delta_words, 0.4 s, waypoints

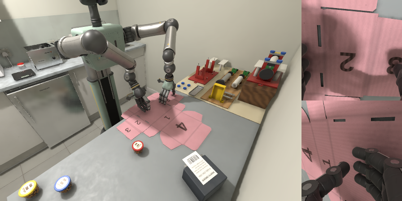R -46 567 686, 45 79 -43, -58 62 53, 4, tips 0 -12 145, 23 10 147, 0 10 147, -23 10 147. L 109 587 829, 0 100 1, 68 -1 74, 126, tips 0 72 145, 23 -71 146, 0 -71 146, -23 -71 146. Base. Camera 613, -2 59 80, 100 4 0

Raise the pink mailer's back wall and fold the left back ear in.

R right 0t500501500i500500499m500500499r500500499 L down 12 near 5 tipaway 0 open 1t500500500i500500500m500500500r500500500 B500500500
